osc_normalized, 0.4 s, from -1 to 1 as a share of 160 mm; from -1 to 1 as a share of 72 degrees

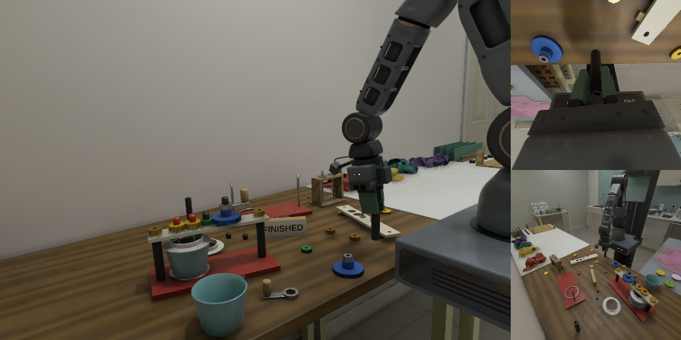R 327 59 117, -14 -3 -99, 19 -98 0, 19. Base. Camera -142 678 365, 83 -53 -19, -55 -83 -6

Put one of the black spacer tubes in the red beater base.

[0.405, -0.122, 0.307, -0.002, -0.001, 0.012, 0.73, 0.000, 0.000, 0.000]
